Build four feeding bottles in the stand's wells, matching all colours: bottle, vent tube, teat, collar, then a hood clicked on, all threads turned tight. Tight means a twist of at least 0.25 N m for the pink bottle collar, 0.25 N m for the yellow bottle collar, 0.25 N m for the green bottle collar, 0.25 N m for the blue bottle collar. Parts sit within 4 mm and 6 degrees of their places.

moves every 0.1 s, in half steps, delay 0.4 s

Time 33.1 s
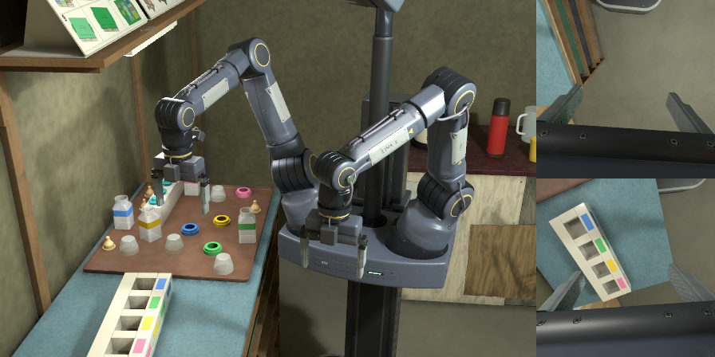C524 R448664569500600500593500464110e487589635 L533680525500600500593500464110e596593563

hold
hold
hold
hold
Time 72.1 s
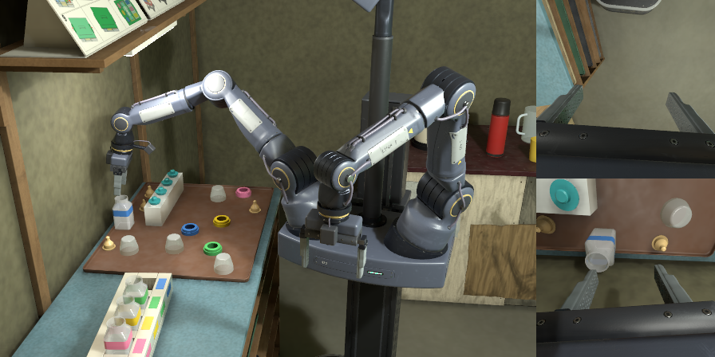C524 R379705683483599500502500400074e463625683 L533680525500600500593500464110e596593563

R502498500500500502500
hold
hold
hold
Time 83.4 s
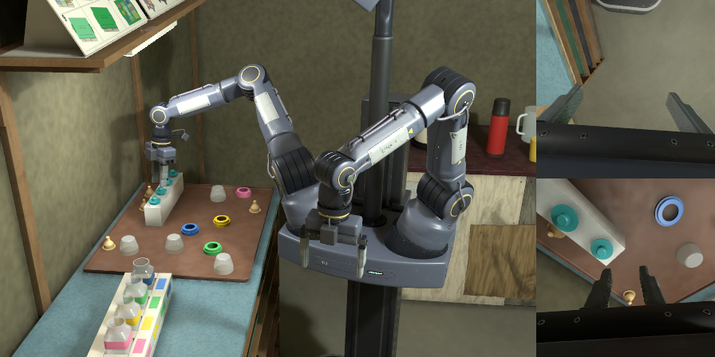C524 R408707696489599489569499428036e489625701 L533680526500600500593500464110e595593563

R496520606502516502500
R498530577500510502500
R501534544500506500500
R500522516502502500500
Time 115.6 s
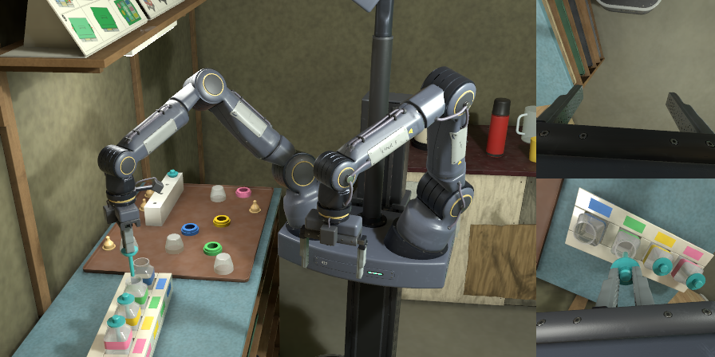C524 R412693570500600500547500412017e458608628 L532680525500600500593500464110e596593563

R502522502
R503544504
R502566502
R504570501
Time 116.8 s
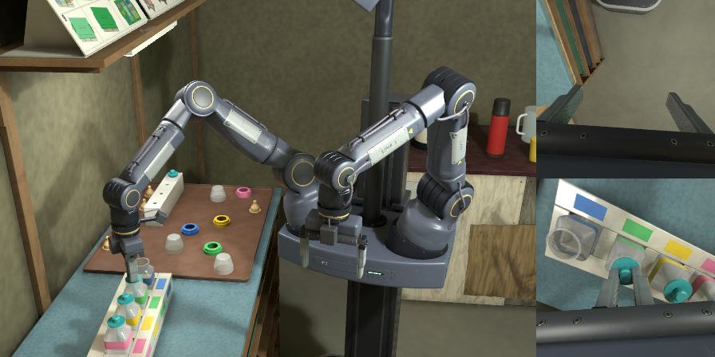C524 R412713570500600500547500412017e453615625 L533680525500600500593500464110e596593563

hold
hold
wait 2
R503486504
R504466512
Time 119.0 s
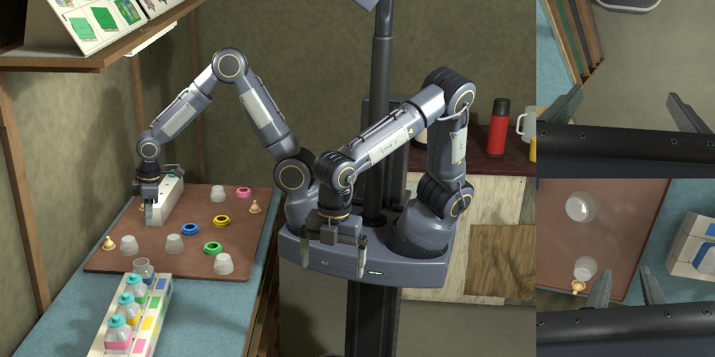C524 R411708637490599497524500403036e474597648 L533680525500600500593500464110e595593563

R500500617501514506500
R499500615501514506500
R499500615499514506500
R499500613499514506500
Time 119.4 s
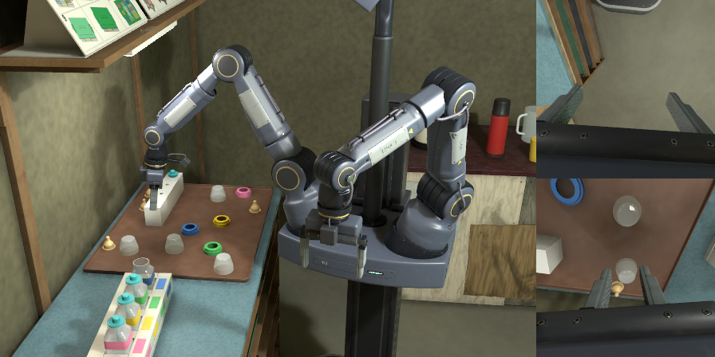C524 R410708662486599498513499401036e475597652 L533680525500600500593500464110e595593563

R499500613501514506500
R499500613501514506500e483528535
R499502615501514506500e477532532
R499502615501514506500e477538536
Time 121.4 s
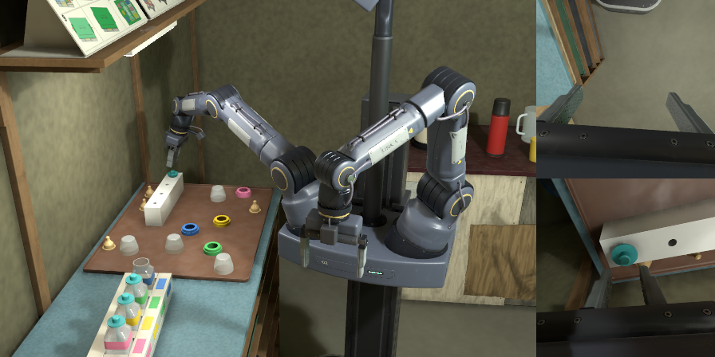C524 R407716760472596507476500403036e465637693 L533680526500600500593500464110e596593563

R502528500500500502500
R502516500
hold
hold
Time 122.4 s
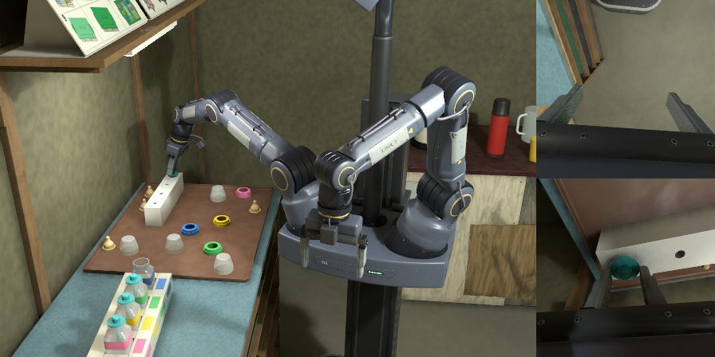C524 R407724760471596507476500403036e464641694 L533680526500600500593500464110e596593563

hold
hold
R502494500
R502480500
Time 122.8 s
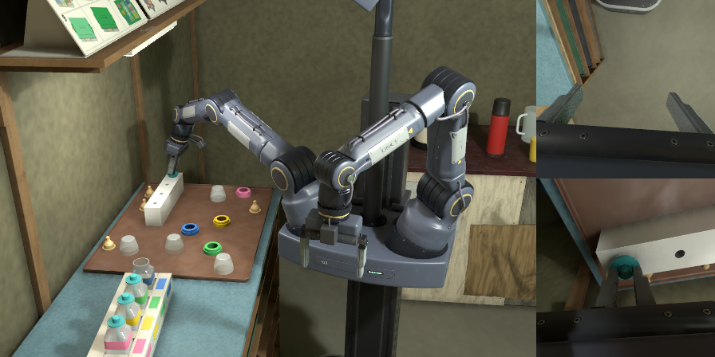C524 R407724760471596507476500403018e464641694 L533680526500600500593500464110e596593563

R504458499
R504432499
R502406500
R503406479
R503424443
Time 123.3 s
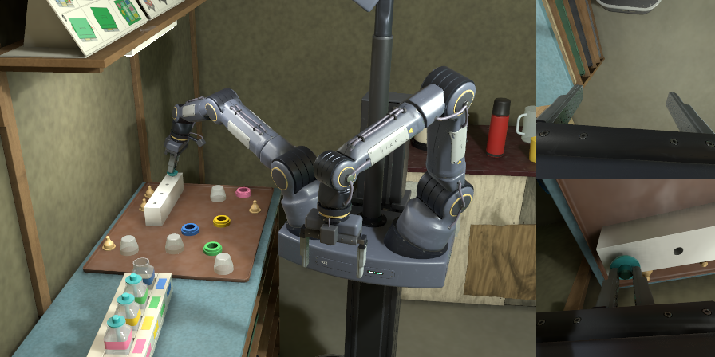C524 R407721760471596507476500403017e464640694 L533680526500600500593500464110e596593563

R503446411
R504468394
R505482388
R505488388500498500500
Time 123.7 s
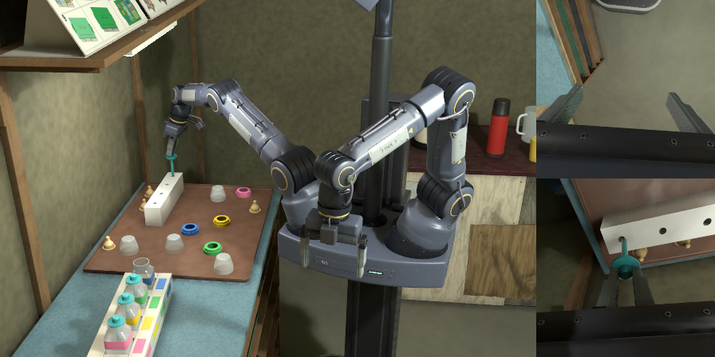C524 R407704757471596507476500403017e466631691 L533680526500600500593500464110e596593563

R508490390
R507490388
R506488390498498498500
R506488390
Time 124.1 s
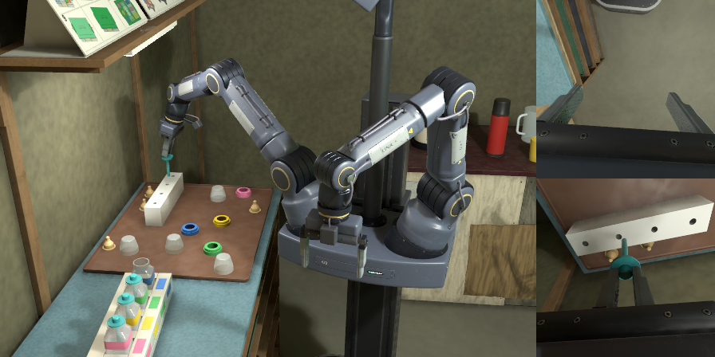C524 R408697735471595508476500403017e468612675 L533680525500600500593500464110e595593563

R506490390
R505490388
R505488388
R506488390
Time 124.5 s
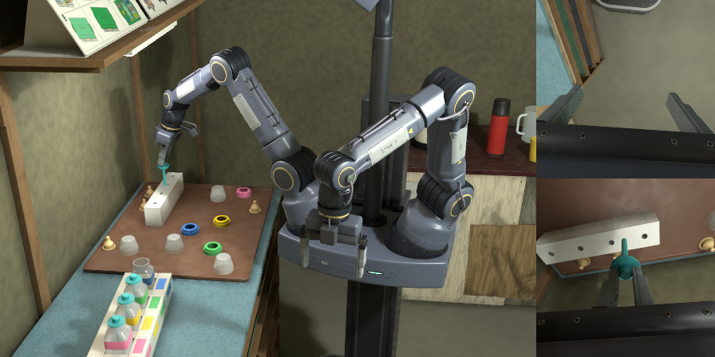C524 R409695710471596507477500403017e473601660 L533680525500600500593500464110e595593563

R505488388500498500500
R506488390
R506488390
R506490392
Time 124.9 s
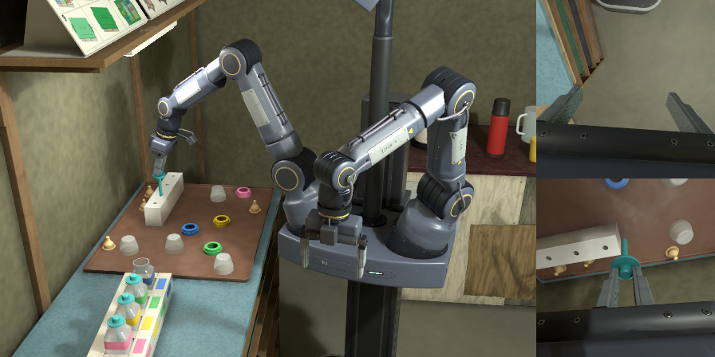C524 R409694689471596507477500403017e481594650 L533680525500600500593500464110e595593563

R506488392498500500500
R505488388
R507488388
R508490390498498500500
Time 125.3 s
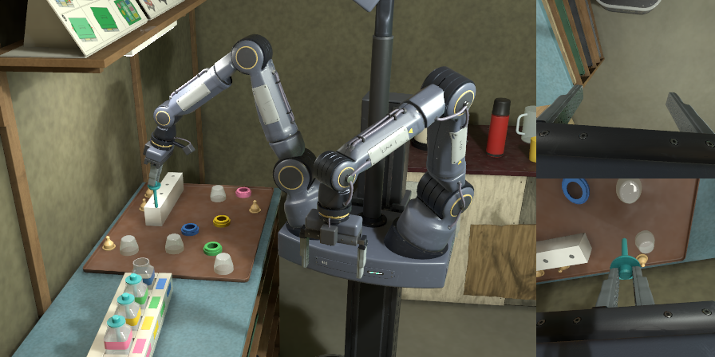C524 R410691662471596507478501402017e489589646 L533680525500600500593500464110e595593563

R506488390
R505488388
R506490390
R506492392500500500500
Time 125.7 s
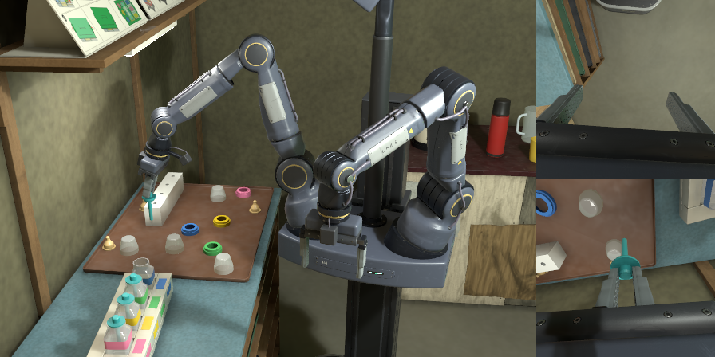C524 R411689638471596507478500402017e492588645 L533680525500600500593500464110e595593563

R505494388e450520491
R506502390e441526487
R505516414
R506530446
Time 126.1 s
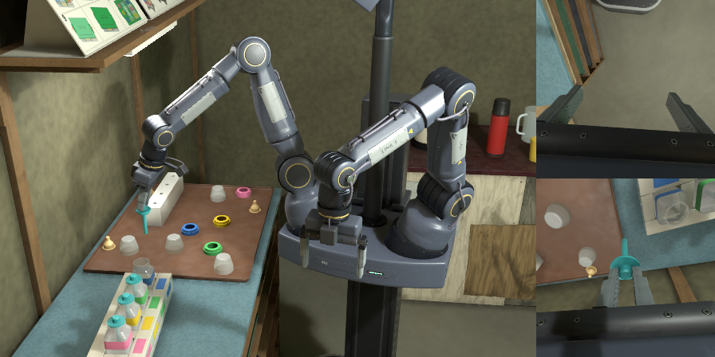C524 R412687614471596506479500402017e487590645 L533680525500600500593500464110e595593563

R505528477
R503516493
hold
hold
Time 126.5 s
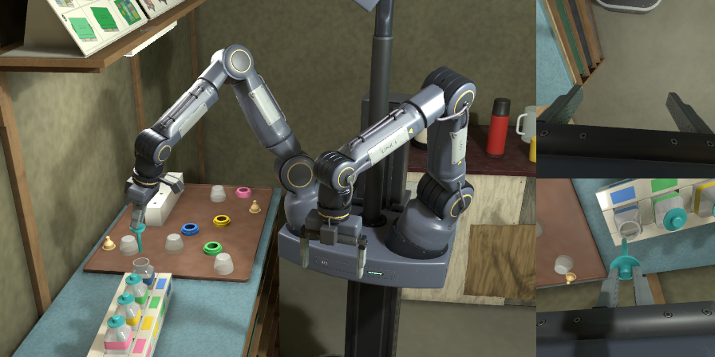C524 R412689593471596506479500402017e476595641 L532680525500600500593500464110e595593563

hold
hold
hold
R505496503
hold
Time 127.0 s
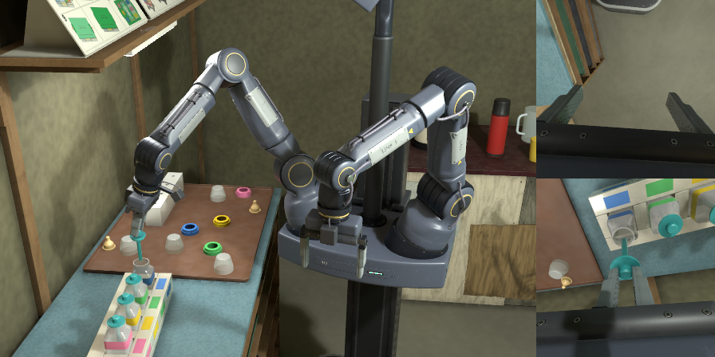C524 R412693591471596506479500402017e472597640 L533680525500600500593500464110e596593563

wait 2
R502516502
R500536502
R500558502
R502570502
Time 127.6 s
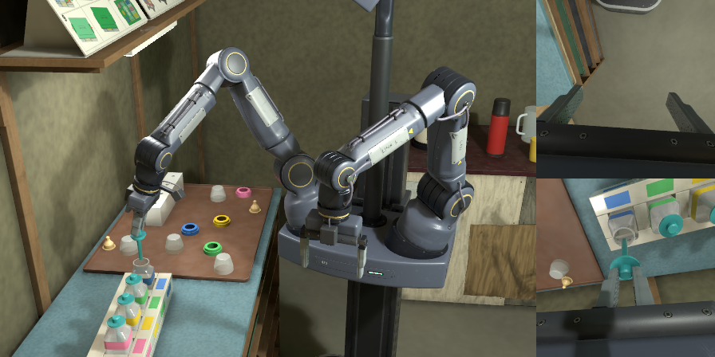C524 R412692592471596506479500402017e473596640 L533680525500600500593500464110e595593563

R502564502
R502550502
R502534502
R504522501
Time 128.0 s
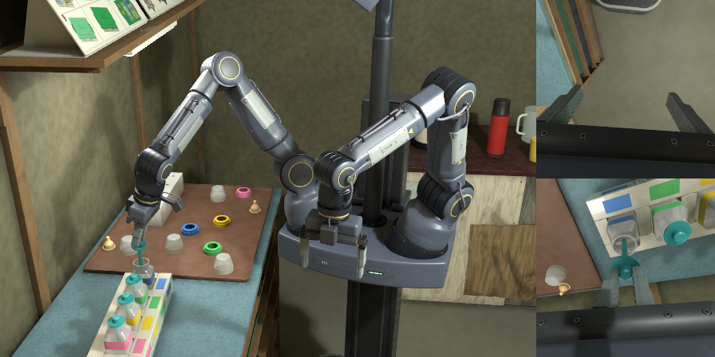C524 R412702592471596506479500402017e469599639 L533680525500600500593500464110e595593563

hold
hold
R502502502
hold
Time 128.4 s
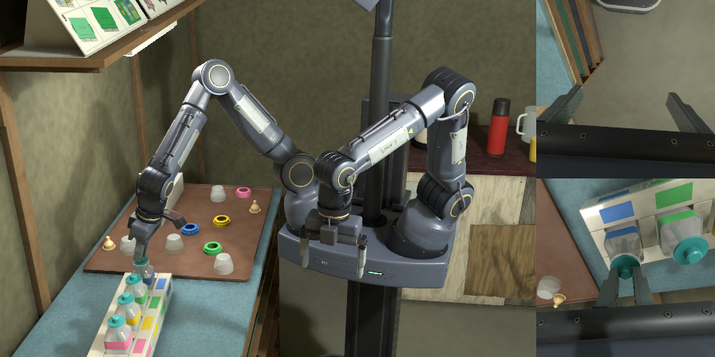C524 R412713592471596506479500402017e463603636 L533680525500600500593500464110e596593563

R502498502
hold
hold
hold
R502498502500500500519
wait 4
R505482505
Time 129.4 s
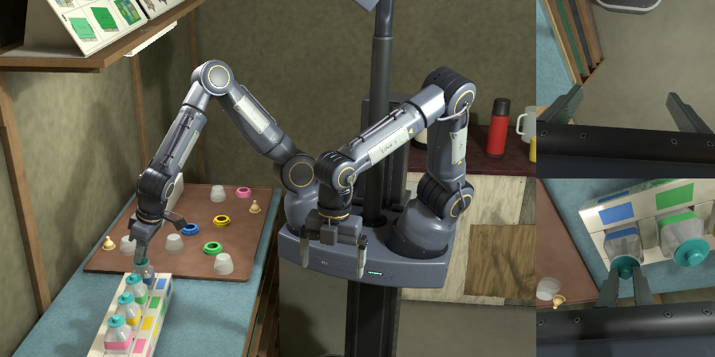C524 R412713592471596506479500402017e463604635 L533680525500600500593500464110e595593563

R510464515500498502514
R527466544500500500500
R544482576499500496500
R553496597497500494500
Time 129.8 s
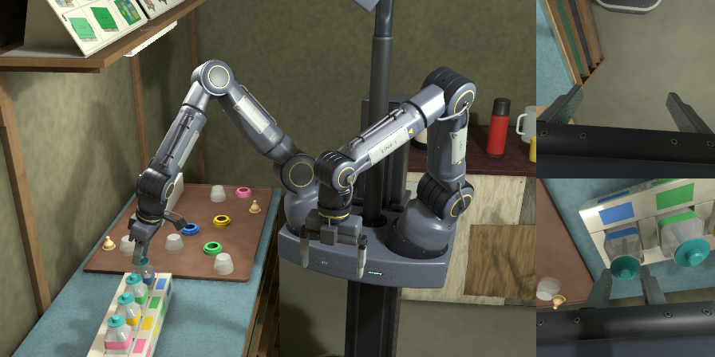C524 R412713592471596506479500402036e463604635 L533680525500600500593500464110e596593563

R557506599497500494500
R557512599499500494500
R558514600499500492500
R556514601499500492500
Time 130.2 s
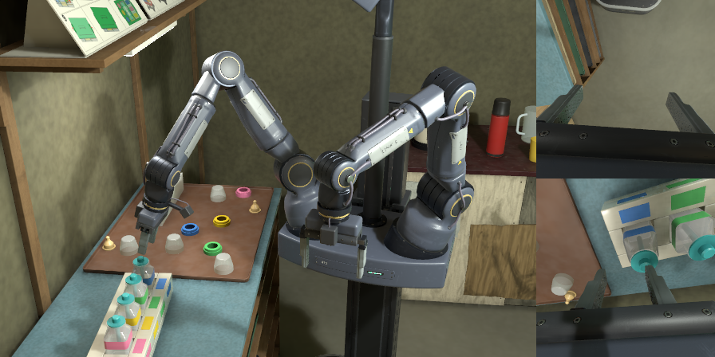C524 R417708601472596506480500402050e471597640 L533680525500600500593500464110e596593563

R555512597499500492500
R558514601499500492500
R555512599499500494500
R556514601501500494500
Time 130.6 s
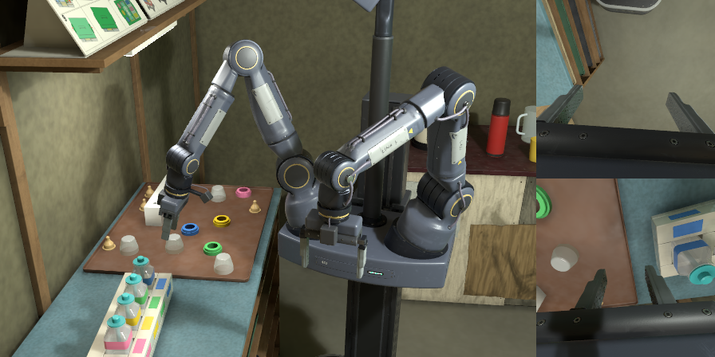C524 R428710620476597504480499402050e484591645 L533680525500600500593500464110e595593563

R556512601501498492500
R557514599499498492500
R557514599499498494500
R558514600499500492500
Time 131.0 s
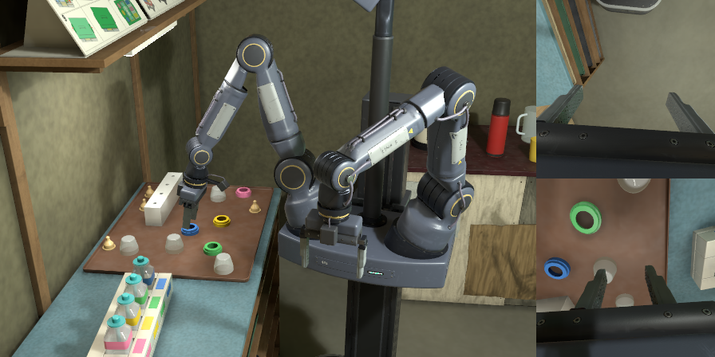C524 R439713641481598503479499402050e491588645 L533680525500600500593500464110e595593563

R556514601499500492500
R556514603499498494500
R558514600499498494500e463522538
R557514599501498492500e467526548
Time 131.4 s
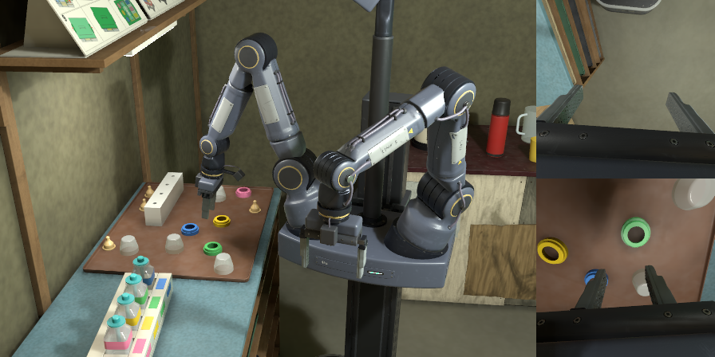C524 R451716662486599502479499402050e491589645 L533680525500600500593500464110e595593563

R557514599501498492500e465530552
R555514597499500494500e459538551
R555516599499500494500e455546553
R555522597499500494500e454556559
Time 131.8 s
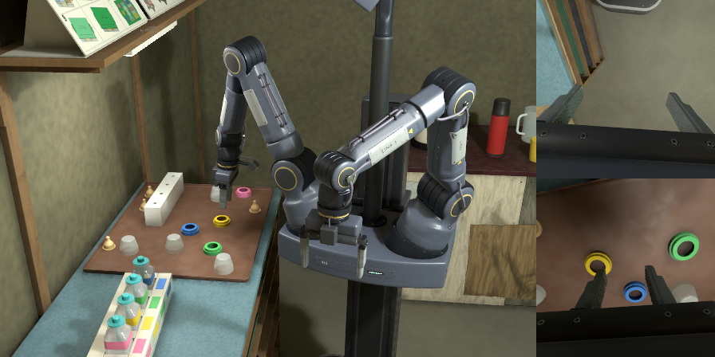C524 R464720686491600501479499402050e483593650 L533680525500600500593500464110e595593563

R555528595499500494500e459562565
R539534569e466558556
R524538541502500498500e476546542
R511526517
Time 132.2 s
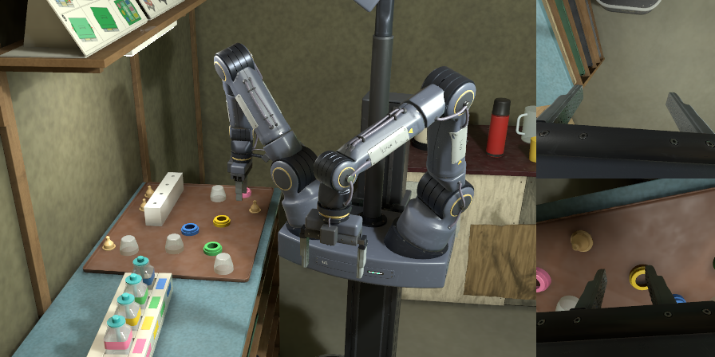C524 R475723707496600500480499402050e474601662 L533680526500600500593500464110e595593563

hold
hold
hold
R502500500
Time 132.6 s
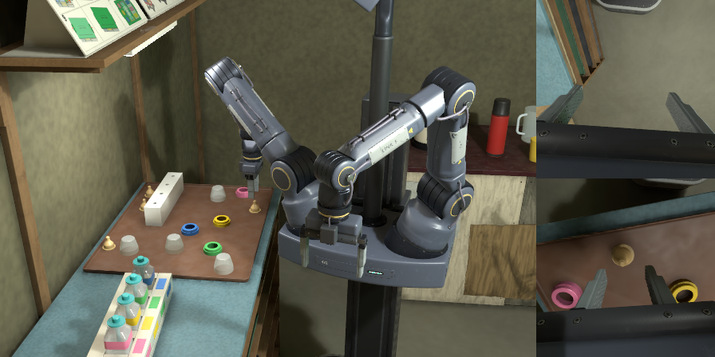C524 R484730722500600499480499402050e467613674 L533679526500600500593500464110e595593563

R502504500
R502518500
R502534500e484528515
R502546500e476540518
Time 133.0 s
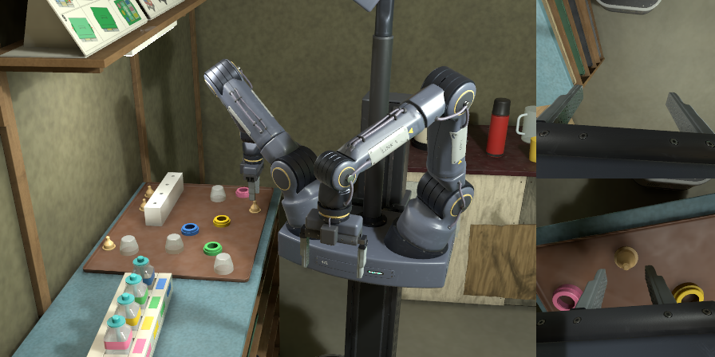C524 R484732723500600500480500402050e467614675 L533680526500600500593500464110e595593563

R502548498
R502536498
R504524499
hold
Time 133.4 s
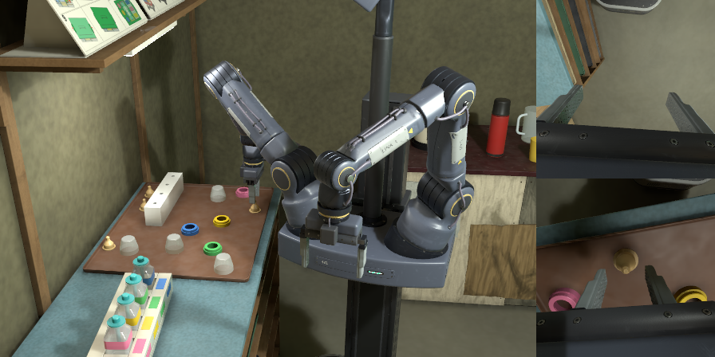C524 R484736723500600500479500402050e465617677 L533680526500600500593500464110e595593563

R502502500
hold
hold
R502498500500500500478
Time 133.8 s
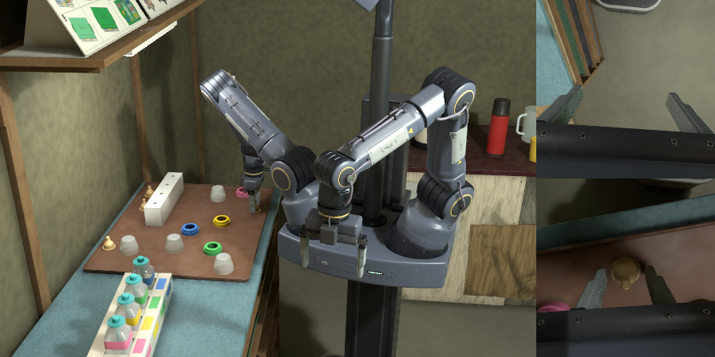C524 R484744722500600500480500402050e463623681 L533680526500600500593500464110e595593563

hold
hold
hold
hold
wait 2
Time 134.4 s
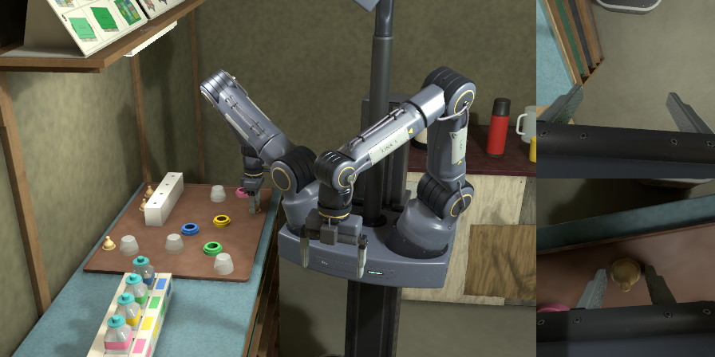C524 R484744722500600500480500402048e463623681 L533680526500600500593500464110e595593563

R500496500500500500497
R500486498
R499466490
R492454471
R479454439
R468460410500498500500
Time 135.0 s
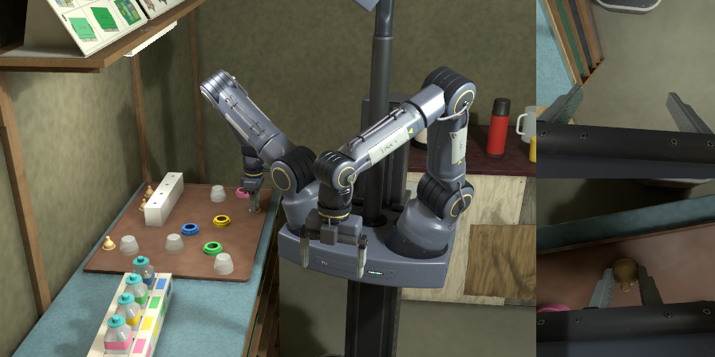C524 R484744722500600500480500402030e463623681 L533680526500600500593500464110e595593563

R462468397
R462476397500498500500
R462480397
R464480398498496500500
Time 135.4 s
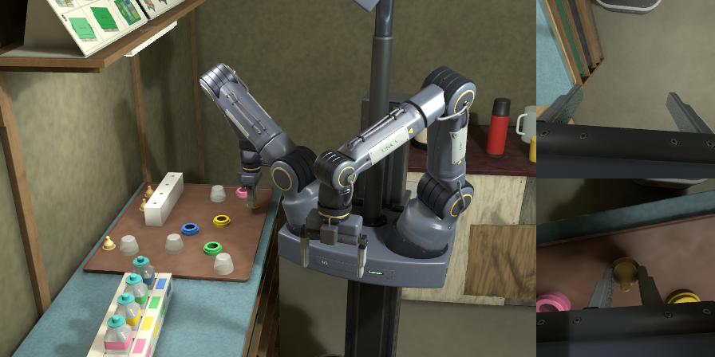C524 R482736716500600500480500402030e464615673 L533680526500600500593500464110e595593563

R464478394
R464478396500496500500
R462480397
R462480397498498500500
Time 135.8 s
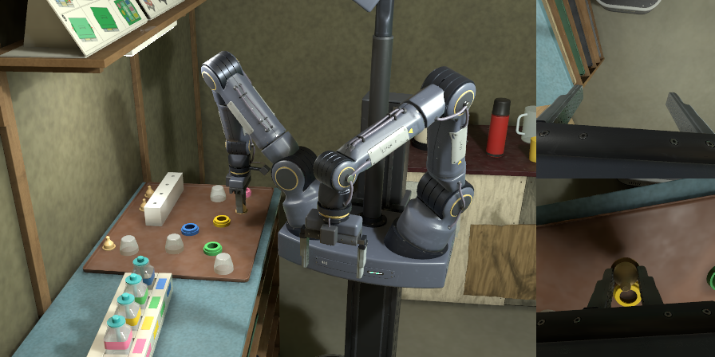C524 R473730693500600501481501402030e468603656 L533680525500600500593500464110e595593563

R462478397498498500500
R462478397
R462478395498498502500
R462478395498496502500
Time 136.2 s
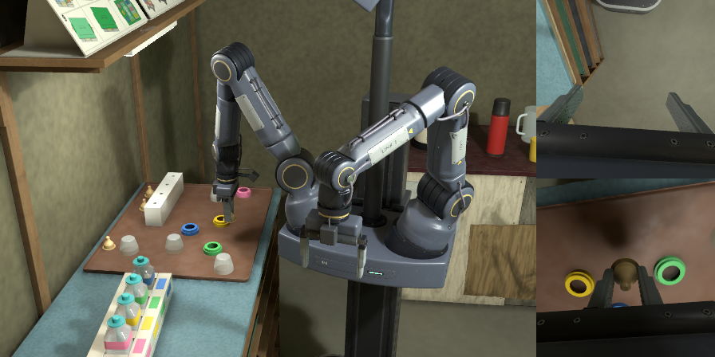C524 R466727673500600501484501401030e477595644 L533680525500600500593500464110e595593563

R464476396
R462476395500498500500
R464478396
R464478394498498500500
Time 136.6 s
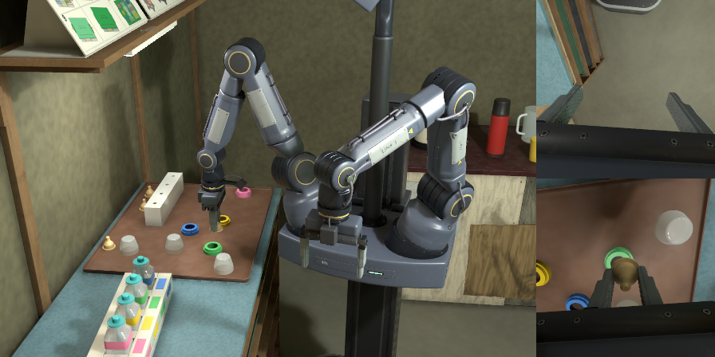C524 R456722648500600500486500401030e485591641 L533680525500600500593500464110e595593563

R464478396498498500500
R462478397498496500500
R464480398
R464478394498498500500
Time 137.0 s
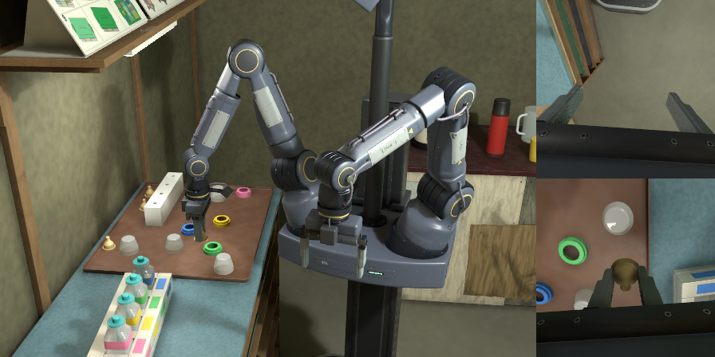C524 R447717625500600501488501401030e484590637 L533680525500600500593500464110e595593563

R462478395500498500500
R462478397500496500500
R462478397
R464478398498496500500
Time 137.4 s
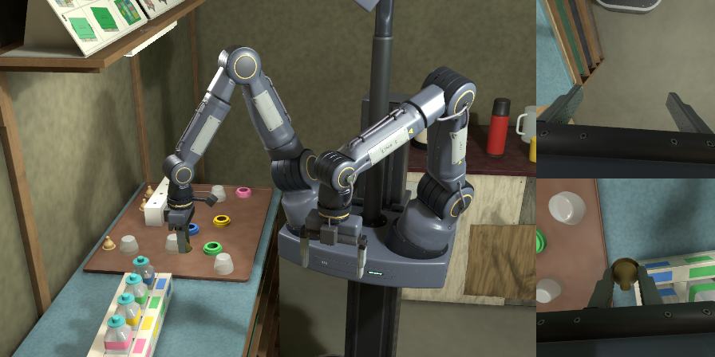C524 R439713603500600500490500400030e481592627 L533680525500600500593500464110e595593563

R464478396
R464478398498498502500
R462478397498496502500
R462478398
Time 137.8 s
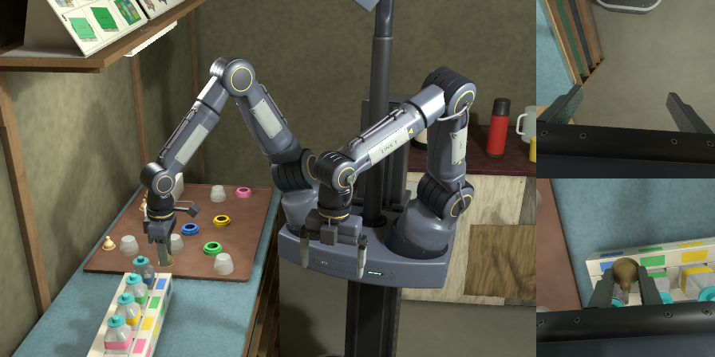C524 R432709583500600501492501400030e477597614 L533680525500600500593500464110e596593563

R462480397500498500500
R462486398500498500500
R462496398
R469512414498498502500
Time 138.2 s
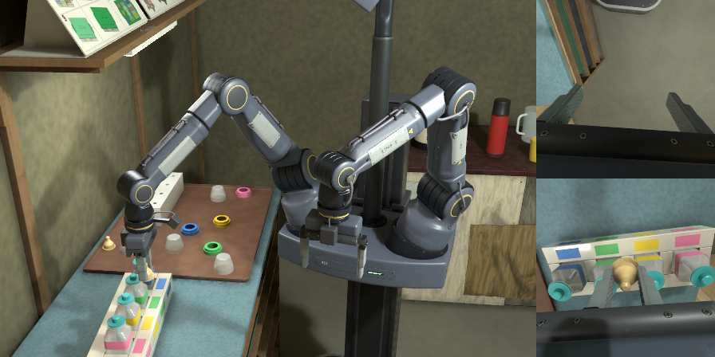C524 R423705560500600500494500400030e474604601 L533680525500600500593500464110e596593563

R482532450
R496538484
R500520500
hold
